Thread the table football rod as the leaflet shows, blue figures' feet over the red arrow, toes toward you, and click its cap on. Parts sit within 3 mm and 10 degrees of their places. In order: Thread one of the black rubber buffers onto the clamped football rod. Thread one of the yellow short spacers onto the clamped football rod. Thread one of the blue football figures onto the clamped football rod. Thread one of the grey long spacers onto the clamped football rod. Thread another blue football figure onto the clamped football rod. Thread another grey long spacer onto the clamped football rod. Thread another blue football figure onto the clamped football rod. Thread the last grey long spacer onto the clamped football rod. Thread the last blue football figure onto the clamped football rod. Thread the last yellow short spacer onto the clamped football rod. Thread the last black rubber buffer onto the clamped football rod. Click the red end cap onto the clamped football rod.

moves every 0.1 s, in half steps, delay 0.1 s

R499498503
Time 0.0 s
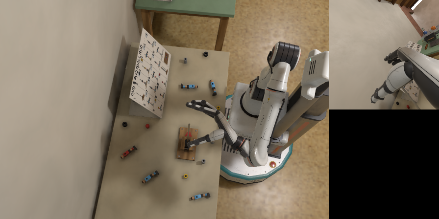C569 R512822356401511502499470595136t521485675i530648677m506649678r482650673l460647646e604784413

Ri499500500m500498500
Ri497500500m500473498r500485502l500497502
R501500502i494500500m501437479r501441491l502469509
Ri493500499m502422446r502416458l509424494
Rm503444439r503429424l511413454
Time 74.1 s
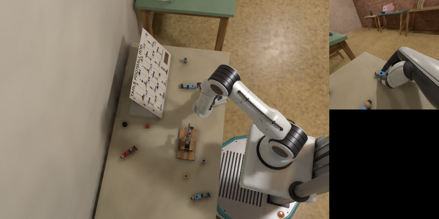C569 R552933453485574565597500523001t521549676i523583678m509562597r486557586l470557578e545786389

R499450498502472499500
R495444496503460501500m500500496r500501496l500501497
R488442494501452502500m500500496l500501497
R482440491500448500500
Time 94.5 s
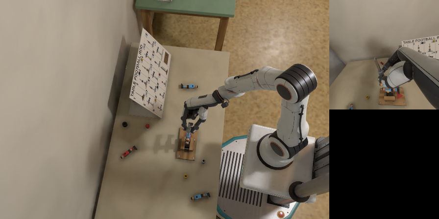C569 R512873366473569433407500537004t523548677i524583679m509564589r485561579l469559572e587740367

R501554502
R503536501
R502524499
R500512500
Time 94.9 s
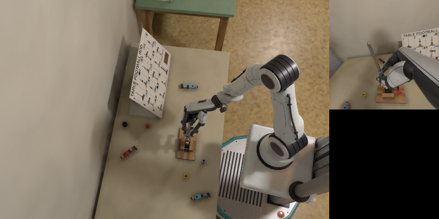C569 R512884367473569433407500537004t523548677i524582678m509564589r485561579l469559572e581746375

hold
hold
R501498502t501514496i501487496
Rt500505499i500495499
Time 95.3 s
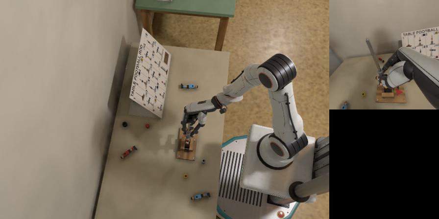C569 R512885366473570433407500537004t523548677i524582678m509564589r485561579l469559572e581746376

Rt500499500i500501500
R502500503t500499500
R502500503t500499500i500502500
R503498505t500498500i500502500
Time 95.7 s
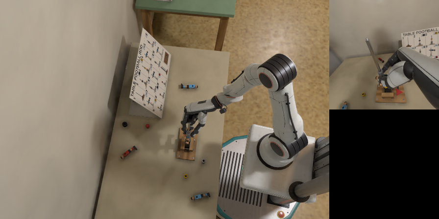C569 R512885367473570434407500537007t523545677i523584679m509563589r485561579l469559572e581746376

R506492513t500495499i499507499m500499503r500499502l500499502
R509488523t499491499i499510499
R511482544502506499500t499494500m500500507r500497508l501497507
R502474559502512499500t499497500i499504500m500497508r500498506l501499504
